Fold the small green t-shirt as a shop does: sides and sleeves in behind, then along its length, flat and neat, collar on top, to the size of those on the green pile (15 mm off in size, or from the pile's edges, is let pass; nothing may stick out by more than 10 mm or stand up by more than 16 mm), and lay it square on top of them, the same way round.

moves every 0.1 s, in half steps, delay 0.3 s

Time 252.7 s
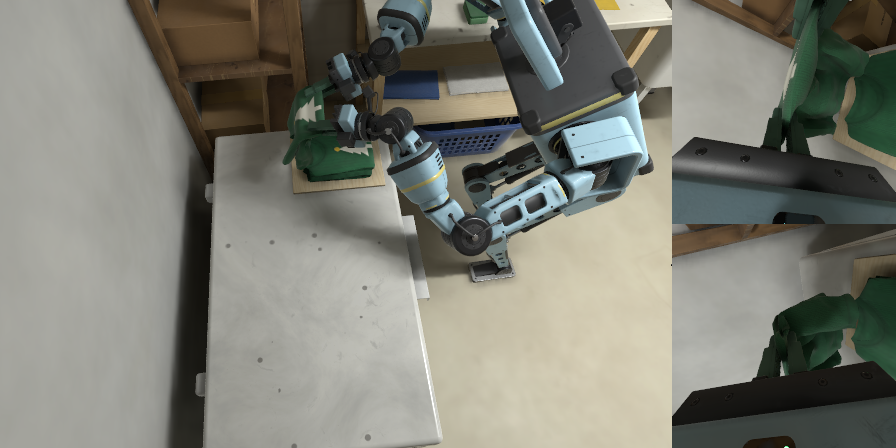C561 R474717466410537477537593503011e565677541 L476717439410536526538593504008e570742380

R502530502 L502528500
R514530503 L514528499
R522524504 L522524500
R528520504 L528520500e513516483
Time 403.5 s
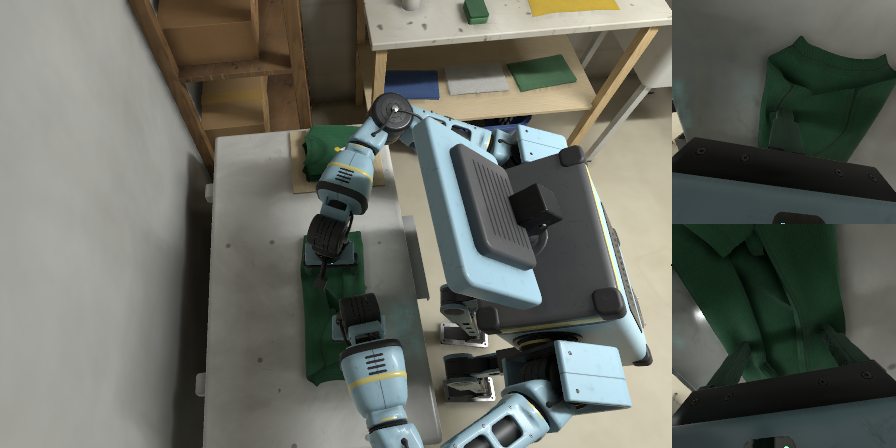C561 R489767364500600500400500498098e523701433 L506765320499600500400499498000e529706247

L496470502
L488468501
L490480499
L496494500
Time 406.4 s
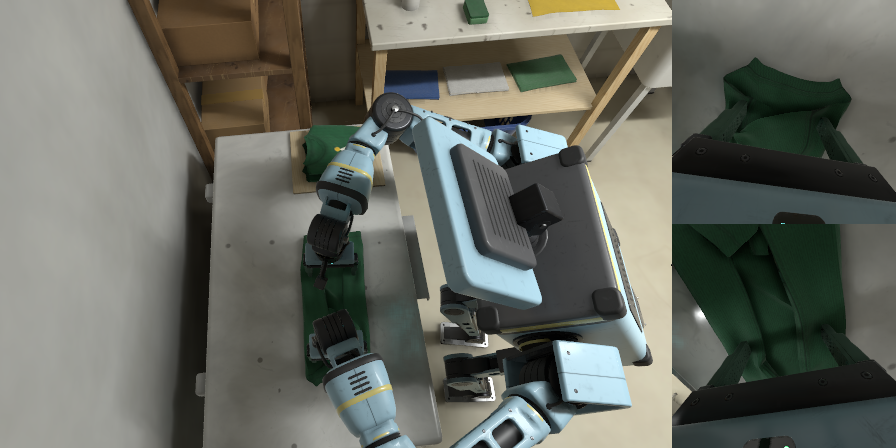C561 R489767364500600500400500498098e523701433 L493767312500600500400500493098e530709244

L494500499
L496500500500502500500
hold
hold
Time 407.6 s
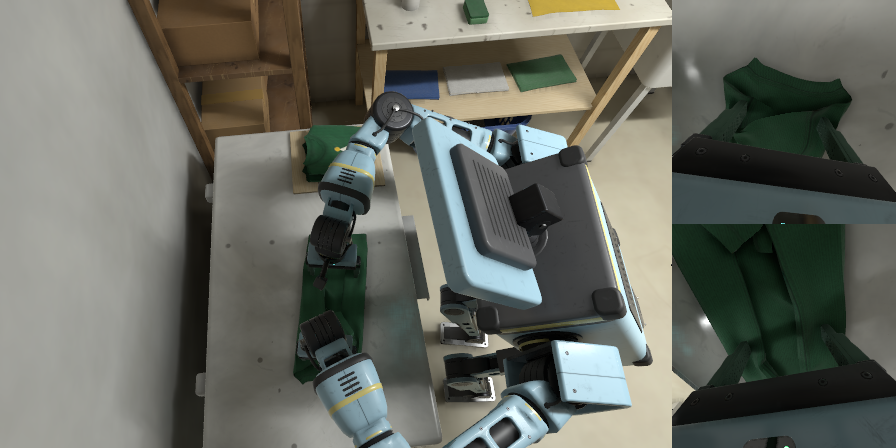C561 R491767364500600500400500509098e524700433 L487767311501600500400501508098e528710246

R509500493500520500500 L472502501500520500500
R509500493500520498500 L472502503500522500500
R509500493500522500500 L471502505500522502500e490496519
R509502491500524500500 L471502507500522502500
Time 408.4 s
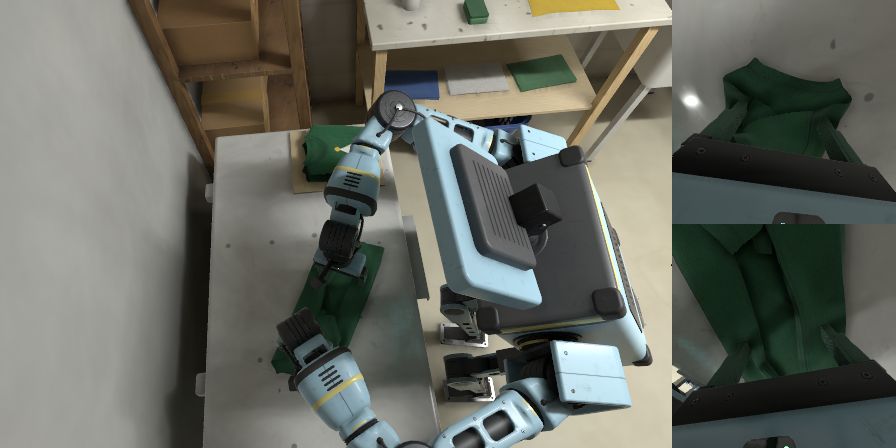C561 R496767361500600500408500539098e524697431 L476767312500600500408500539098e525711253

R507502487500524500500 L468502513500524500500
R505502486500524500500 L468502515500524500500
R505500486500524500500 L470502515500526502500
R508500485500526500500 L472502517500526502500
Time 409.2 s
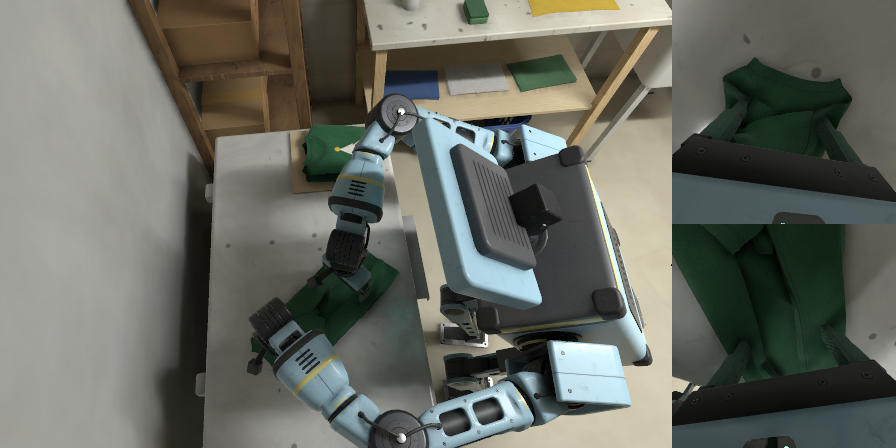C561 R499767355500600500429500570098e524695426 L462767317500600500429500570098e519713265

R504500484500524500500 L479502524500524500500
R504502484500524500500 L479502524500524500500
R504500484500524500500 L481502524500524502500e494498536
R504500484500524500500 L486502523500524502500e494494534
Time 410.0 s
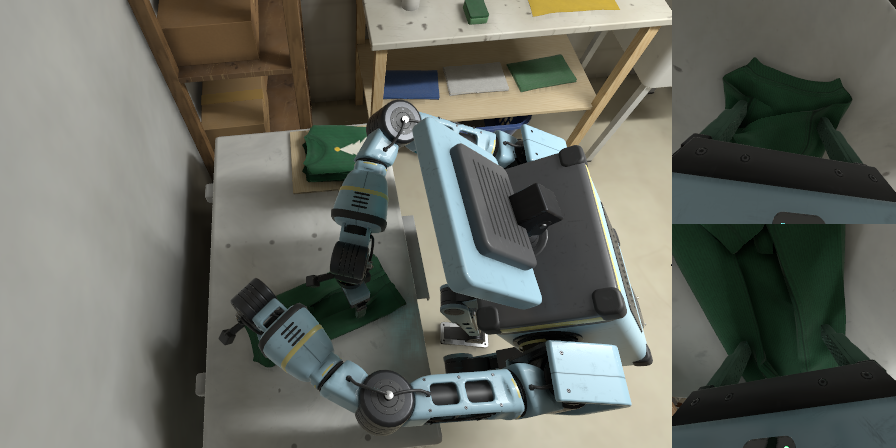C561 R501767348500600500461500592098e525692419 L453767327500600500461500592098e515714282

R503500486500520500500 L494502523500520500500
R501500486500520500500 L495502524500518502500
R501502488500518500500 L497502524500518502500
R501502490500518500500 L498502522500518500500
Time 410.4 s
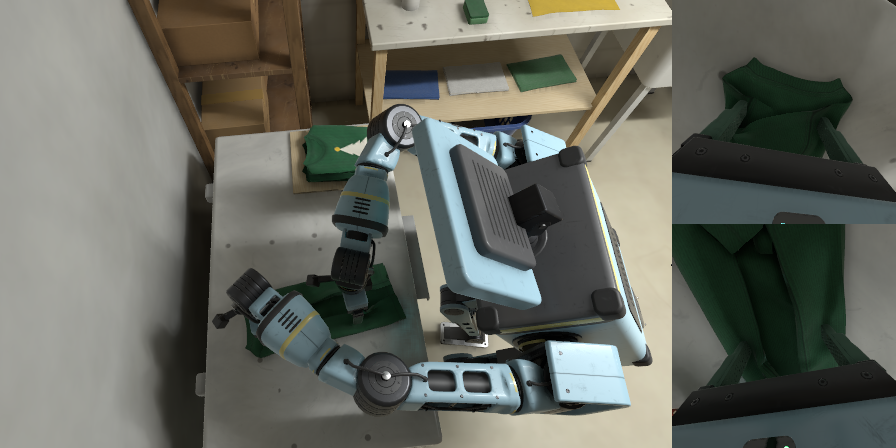C561 R502767345500600500476500597098e525691416 L451767332501600500477500597098e514715290

R501500490500516500500 L500502522500518500500
R501500490500516500500 L500502520500516500500
R501500490500514500500 L500502518500514500500
R501500492500512500500 L500502516500512500500
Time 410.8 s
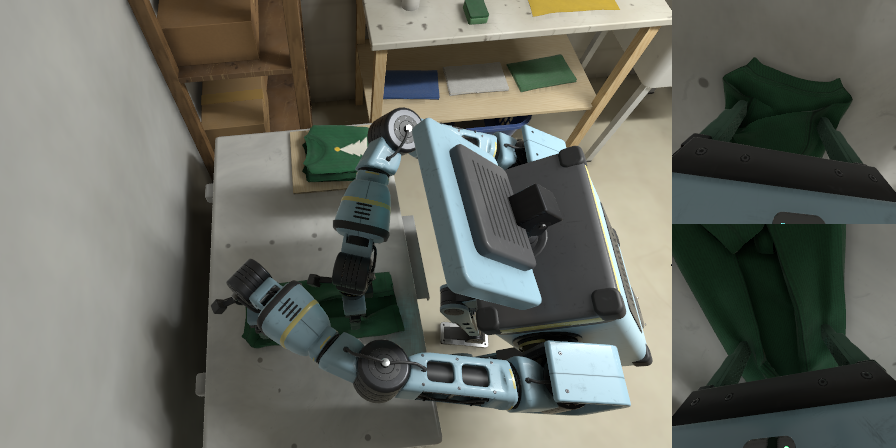C561 R502767342500600500491500600098e526691413 L450767337500600500491500600098e514716296

R500500496500508500500 L501502510
L502502502500502500500
L500502500
hold
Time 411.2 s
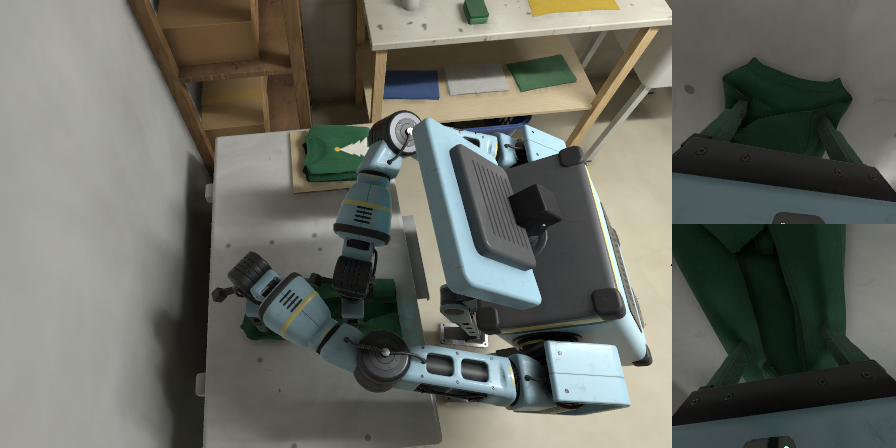C561 R503767340500600500502500600098e526690411 L450767341500600500502500600098e515716300

hold
B499500501
B491504507
B478511519
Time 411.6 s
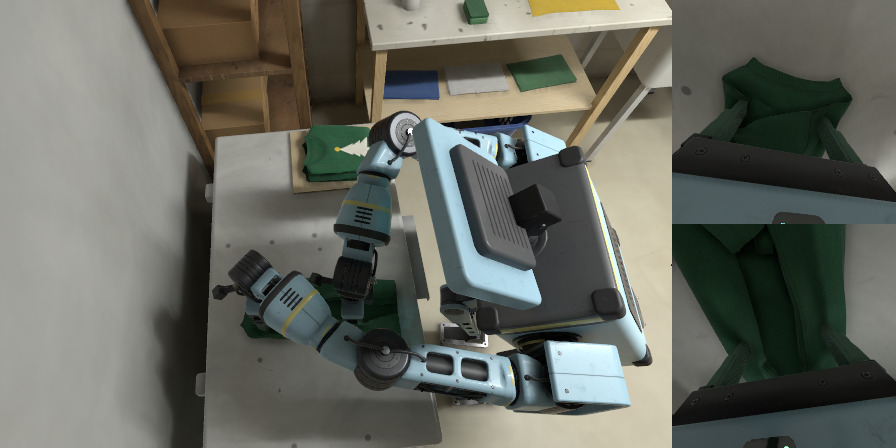C561 R503767340500600500503500600098e526690411 L450767342500600500504500600098e515716300

B465517530
B457520536
R505500497 B458519534
B467515527
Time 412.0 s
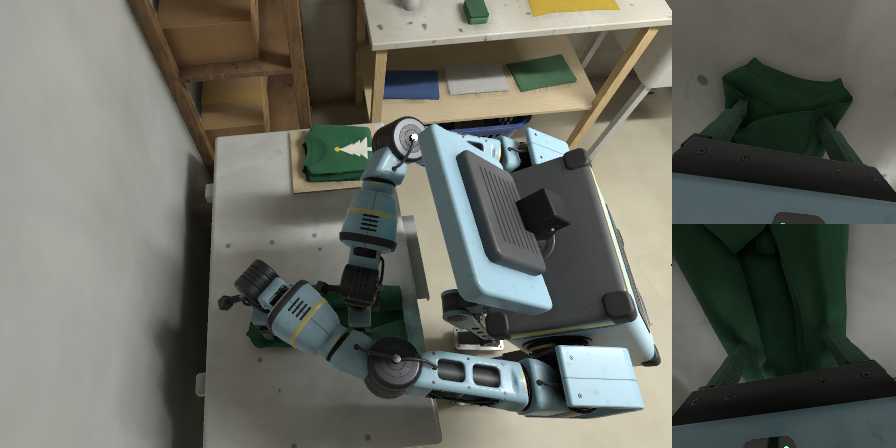C561 R509767333501600500500500600098e529690406 L456767333500600500500500600098e520716296

B482509515
hold
hold
hold
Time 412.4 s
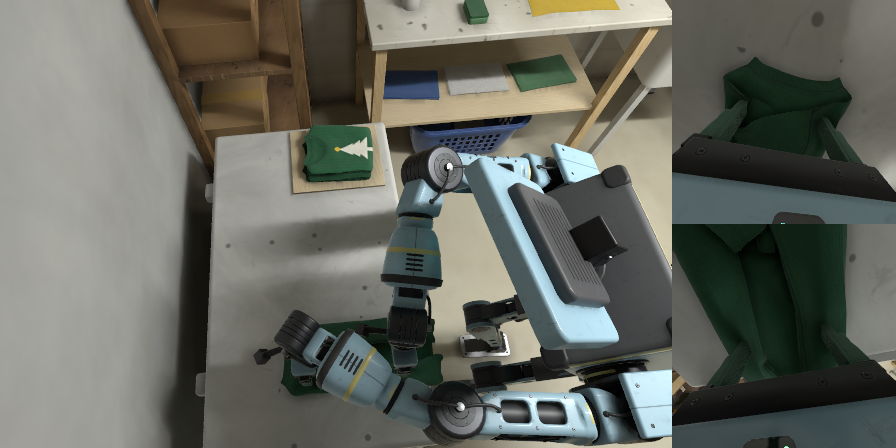C561 R529766314500600500490500600098e542690388 L477766309500600500490500600098e544716277

hold
hold
hold
hold
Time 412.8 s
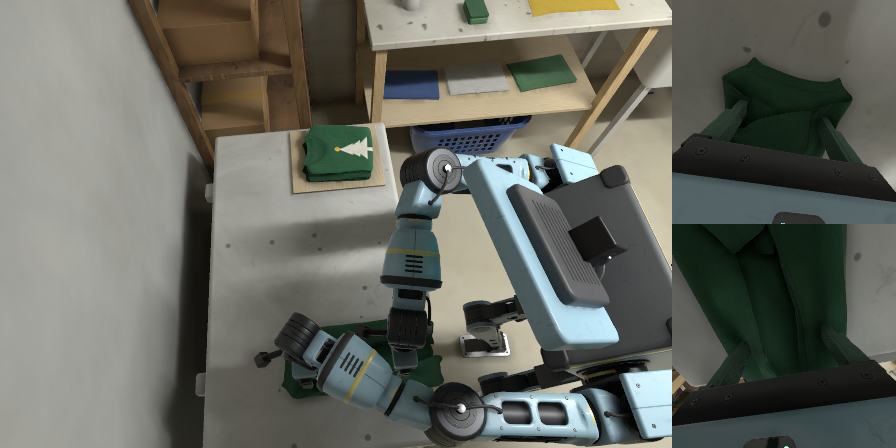C561 R529767314500600500490500600098e542690387 L476767309500600500490500600098e546716276

R500500500 L500500500
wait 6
R498500500 L498502500
R496500499 L496502499
R496502499 L496502499
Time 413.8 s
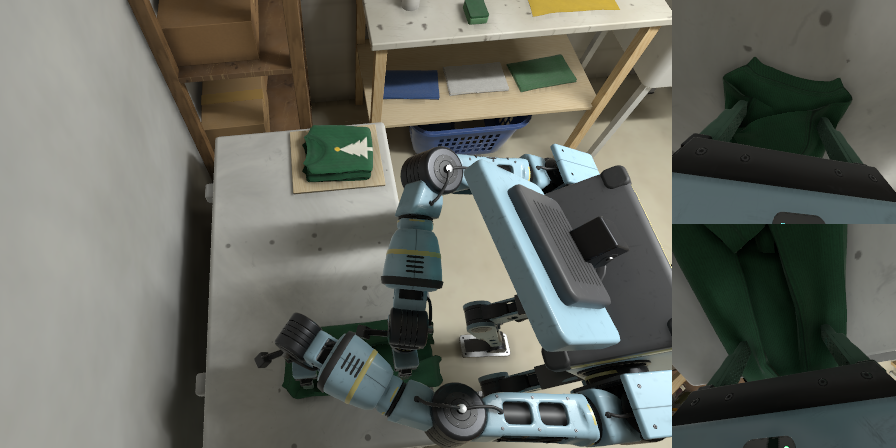C561 R529767314500600500490500600098e542690387 L476767309500600500490500600098e546716276

R496500499 L494500499
R496490499 L496492499
R498480500 L500482502
R500470502 L500468500
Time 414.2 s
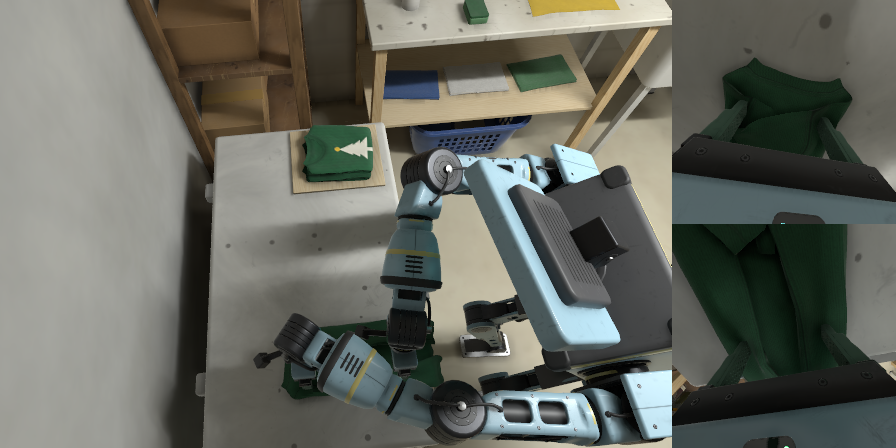C561 R528766314500600500490500600098e542690387 L475766308500600500490500600098e546717278

R499464504500498500497 L500464498500498500496
R495472519503490505496 L510472492503492505500
R489484536506482510497 L520482486508486508493
R487488544507478512500 L528486478512480509500
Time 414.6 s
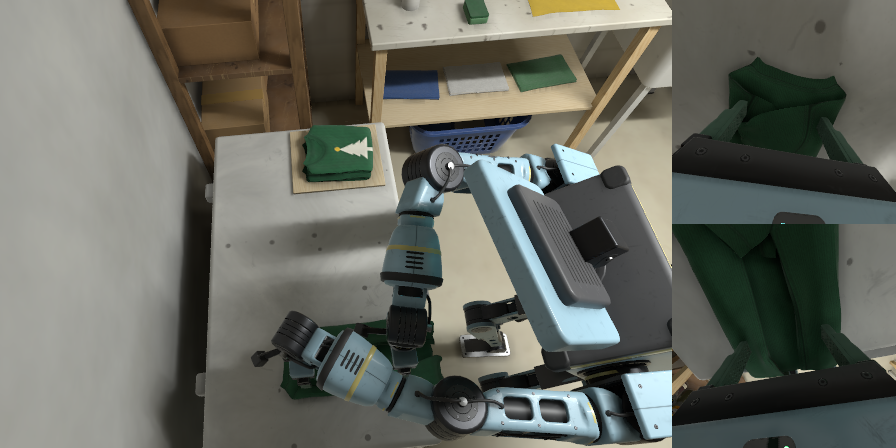C561 R528761314500600500490500599098e543689387 L475762308500600500490500599098e546715279

R487486546509476513497e496498534 L529484480512478511490
R487486546509474513500e491508539 L529484480512478511500
R487486546509474513497e490512541 L529484482512478509497
R486486542509474513500e497502536 L529486482512478509500e524488434
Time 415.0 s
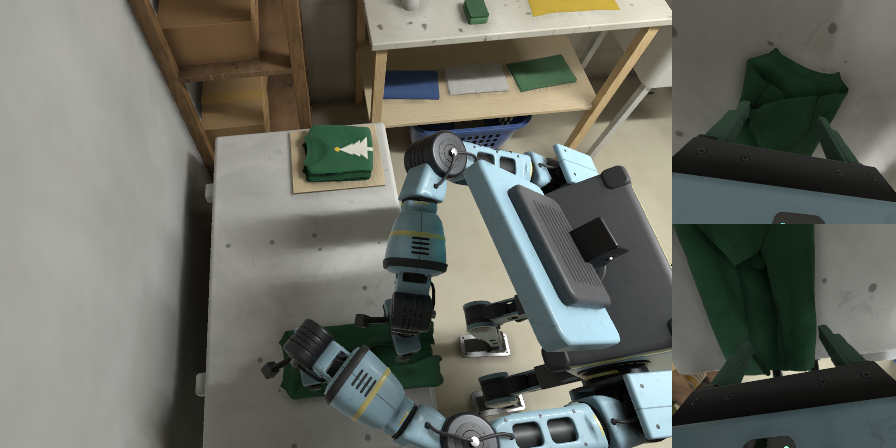C561 R525757322492600504476494597089e544685393 L480758305493600505478493597088e547712264

R486486540509474513497e500500535 L531486483512480511497
R488486540509476515500e497506536 L530484485512480511500
R489486538509476513497e494514540 L528484486512478509497
R489488536509474513500e498508534 L528488488510478509500
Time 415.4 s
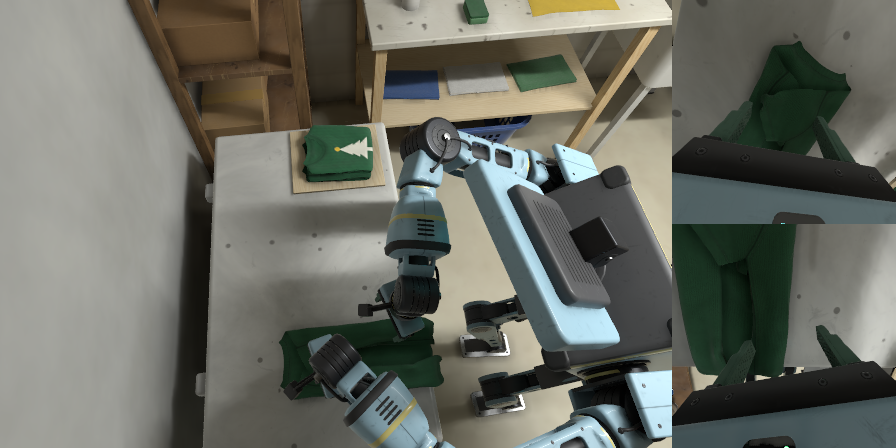C561 R522754331481598508458485590083e543686402 L486754301483598512463483591082e553710247

R490492535509474513497 L528492486510478509497
R490496533509474513500e503502532 L528494488512480511500
R490498531509476513497e496518534 L527496490512480511497
R493500529509476515500e498514533 L529498493510478511500
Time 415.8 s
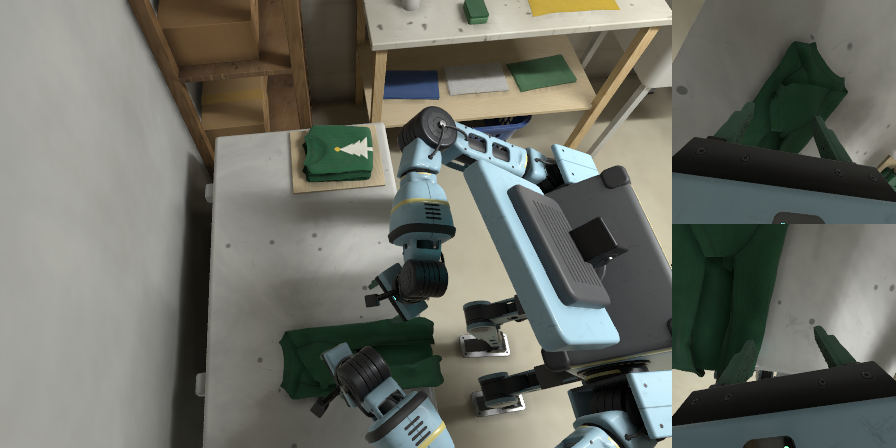C561 R520751340469595510444474579077e542688410 L493751298473595516450472582076e559709235

R493500527509474515497 L528498495510478509496
R494498525509474513500 L528498496512480509500
R494498523507476512497 L526498496512480511497
R495498519507474512500e505506530 L525500498510478511500
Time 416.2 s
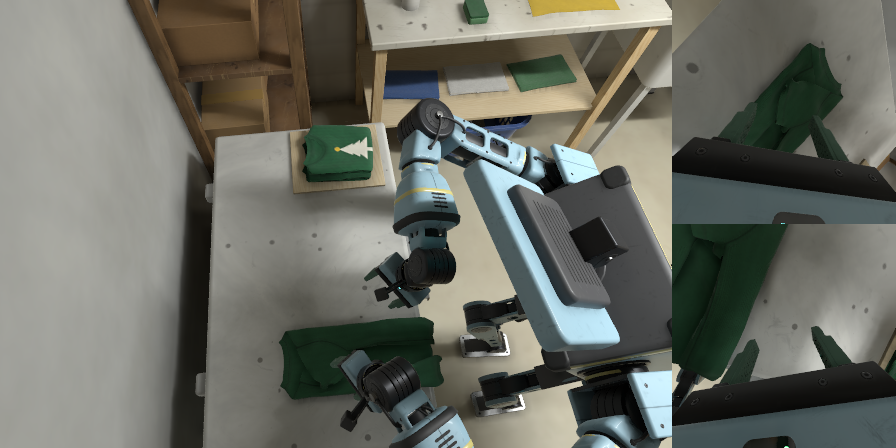C561 R518751346458590509434462564071e542690417 L499751296462591518440461570069e566709226

R497498520509474513497e499520531 L527498500510478511497
R497498520509476513500e501518531 L528498503512478509500
R498498516509476513497e505508530 L526498502512478509497
R499498514509474513500 L526498504510480511500
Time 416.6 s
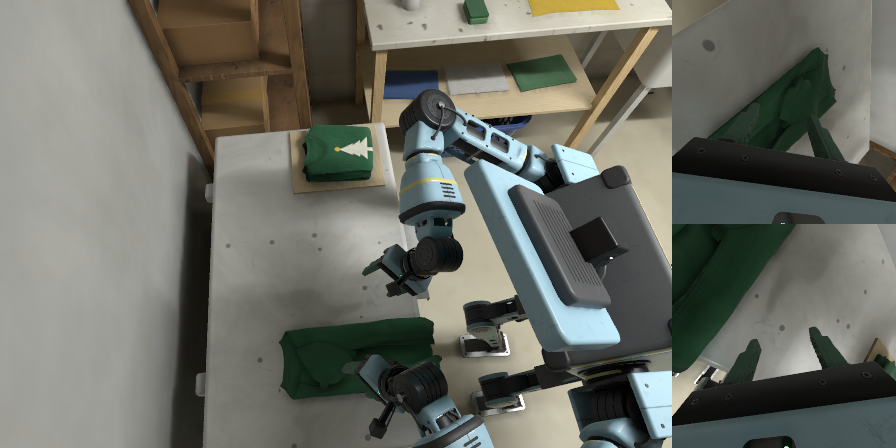C561 R517750351447585505426451547065e544690424 L505750296451585518434450556063e571710220

R499500514509474513497 L525498506510480511497
R501500513509476515500 L527500509512478511500
R502498511507476514497 L527498509512478511497
R502498507507474512500 L527498509510478509500e497492503
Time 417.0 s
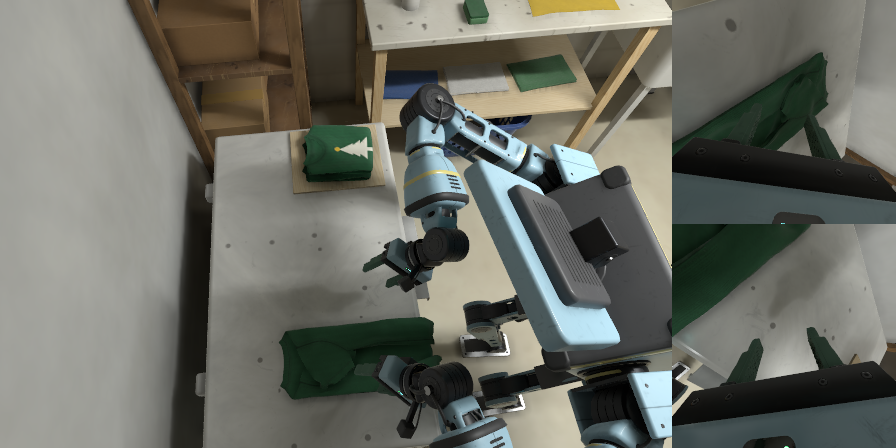C561 R516750355439579500424441529059e544693431 L511749296441579517430440540057e574710217

R502498507509474513497 L526498511510480509497
R503498505509474513500e506512524 L526498511512480511500
R504498501507474512497 L526498511512478511496
R506498501507476512500 L526498512510478509500
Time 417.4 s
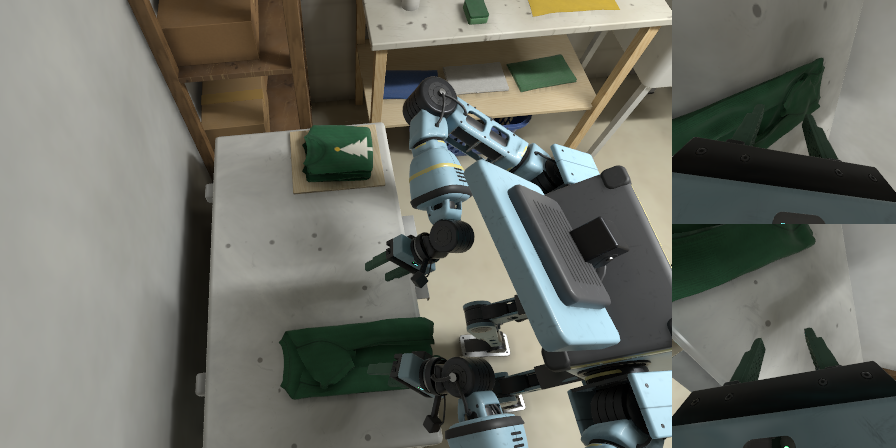C561 R517749357431571491428431508053e547694438 L517749299432572512431431521051e573710217

R506498501509476513497 L525498514510478509500
R504498499506482510500 L518500511508484508500
L507500504
hold
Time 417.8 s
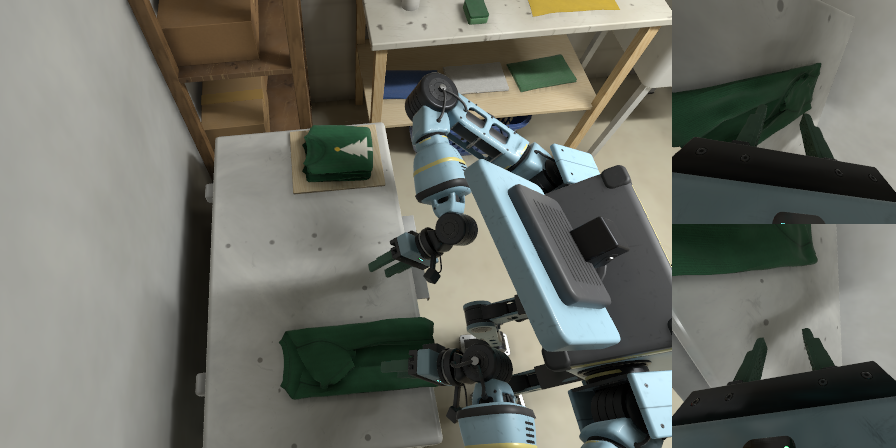C561 R518749358426565482435424489047e549696443 L523748301425565506435424503047e569710221

hold
hold
B495502500
B484507500
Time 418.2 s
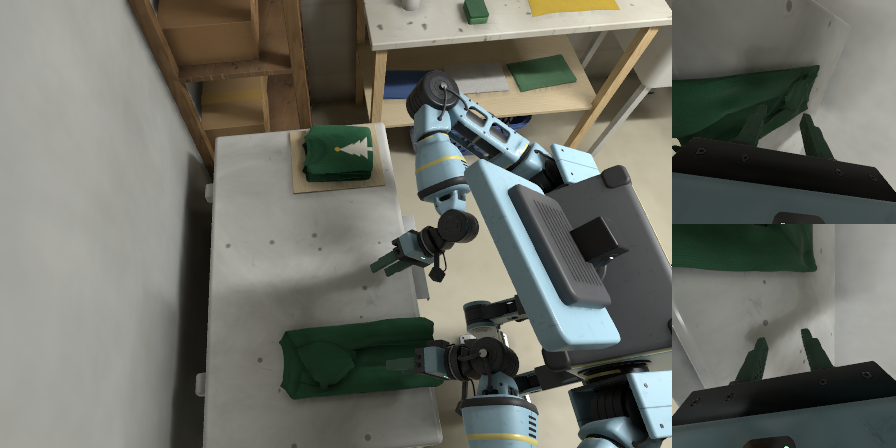C561 R518748357426564480437423487047e549696443 L524748302423564504436423500047e568711222

B470514500
R507496498 B459520500
B452523499
B450524499
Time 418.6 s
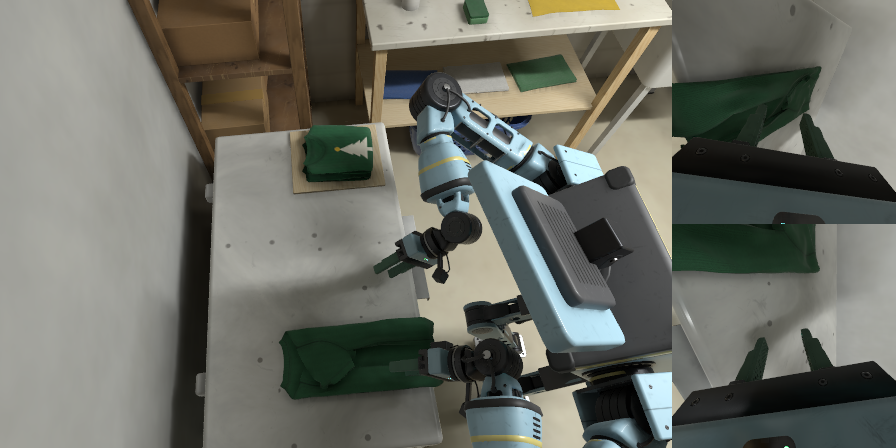C561 R522749356426565480437424487047e552696443 L528749301423564504436423500047e571711221

L500500500 B453522500
B461518500
B473513500
B488506500
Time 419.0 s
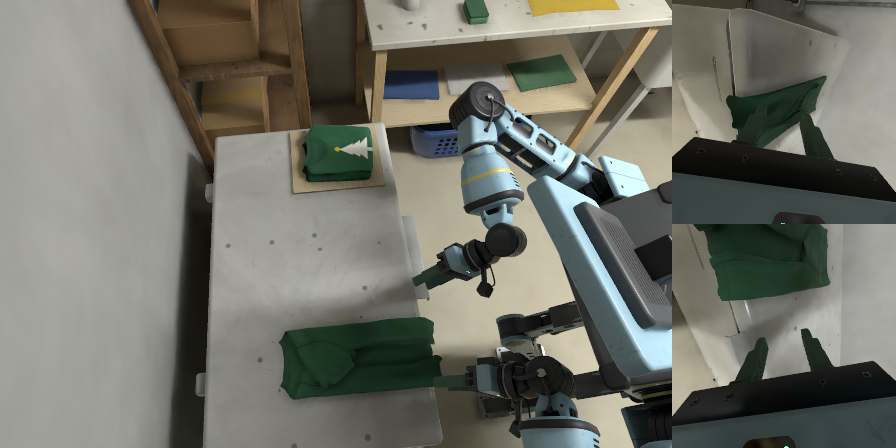C561 R548748347426564480437423487047e579696433 L553748291423564504436423500047e597711212

hold
hold
hold
hold
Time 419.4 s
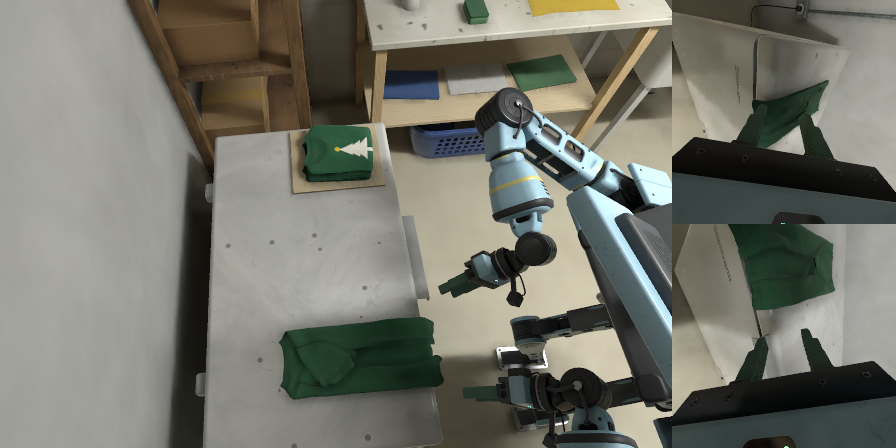C561 R556748344426564480437423487047e587696430 L562748288423564505436423500047e605711209

hold
hold
hold
E492491
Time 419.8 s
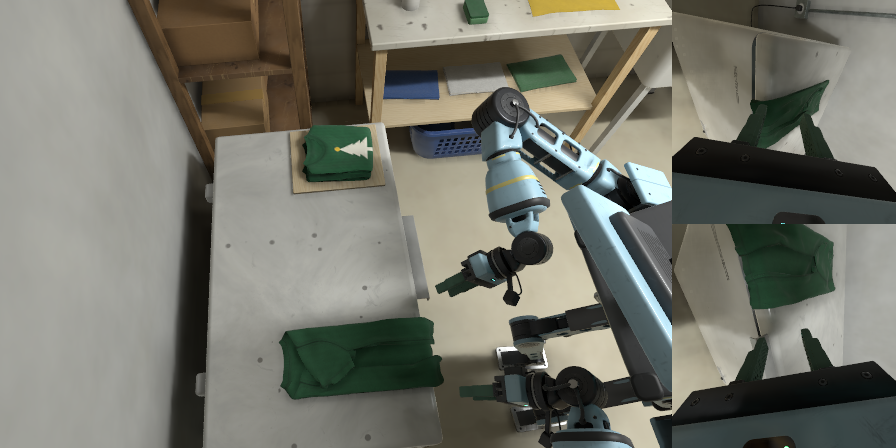C561 R555748345426564480437423487047e586696431 L561748289423564504436423500047e605711209

E479473
E467459
E469461
hold
